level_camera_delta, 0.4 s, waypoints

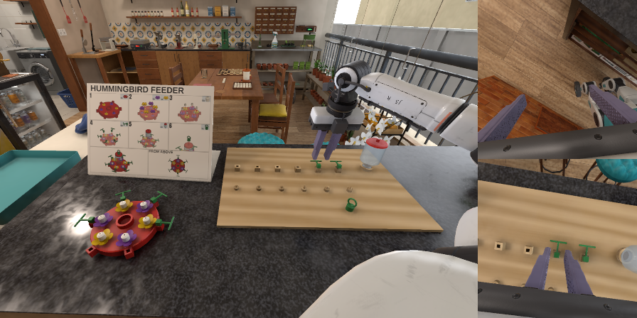R 267 365 558, 0 98 20, 100 0 -2, 28. L -494 160 -136, 0 100 0, 76 0 65, 128. Base. Head -40 34. Camera 438, 0 56 83, 100 0 0

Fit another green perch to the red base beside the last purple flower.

R499530500500500500500 L500500500 E500500
